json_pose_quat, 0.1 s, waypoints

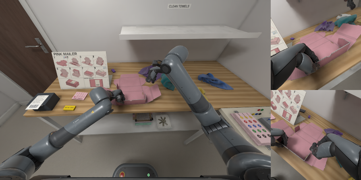R 547 -93 191, -22 21 -95, 96 22 -17, 0, tips 40 64 102, 25 42 64, 6 40 65, -15 73 121. L 515 87 55, -1 -34 -94, -100 5 -1, 0, tips 17 -38 123, 24 -52 124, 6 -51 122, -13 -50 121. Base. Head 0 46. Camera 130 0 563, 70 0 -72, 0 -100 0
{"right": {"position": [0.547, -0.093, 0.191], "rotation": [0.154, -0.624, -0.766, -0.013], "gripper": 0.000, "thumb": [0.040, 0.064, 0.102], "index": [0.025, 0.042, 0.064], "middle": [0.006, 0.040, 0.065], "ring": [-0.015, 0.073, 0.121]}, "left": {"position": [0.515, 0.087, 0.055], "rotation": [0.123, 0.678, -0.714, 0.124], "gripper": 0.000, "thumb": [0.017, -0.038, 0.123], "index": [0.024, -0.052, 0.124], "middle": [0.006, -0.051, 0.122], "ring": [-0.013, -0.050, 0.121]}, "base": [0.000, 0.000, 0.000], "head": [0.000, 0.800]}

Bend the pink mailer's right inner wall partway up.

{"right": {"position": [0.564, -0.093, 0.182], "rotation": [0.147, -0.676, -0.722, -0.007], "thumb": [0.040, 0.065, 0.101], "index": [0.024, 0.041, 0.065], "middle": [0.006, 0.039, 0.065]}, "left": {"position": [0.515, 0.087, 0.057], "rotation": [0.127, 0.676, -0.716, 0.119], "thumb": [0.020, -0.059, 0.114], "index": [0.023, -0.039, 0.118], "middle": [0.006, -0.046, 0.120], "ring": [-0.013, -0.049, 0.120]}, "head": [-0.002, 0.801]}
